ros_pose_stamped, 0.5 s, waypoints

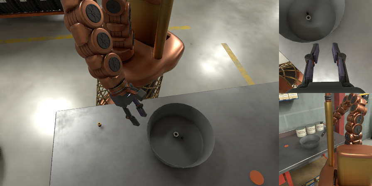R 355 332 117, 1 59 -81, 100 -1 0, 33. Camera 609 479 687, -49 -29 -82, -56 82 4
pose: {position: {x: 0.3550, y: 0.3324, z: 0.1169}, orientation: {x: -0.675, y: -0.669, z: -0.220, w: 0.218}}
gripper: {position: 0.0328}

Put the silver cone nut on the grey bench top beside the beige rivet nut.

pose: {position: {x: 0.3030, y: 0.4378, z: 0.1108}, orientation: {x: -0.612, y: -0.733, z: -0.192, w: 0.228}}
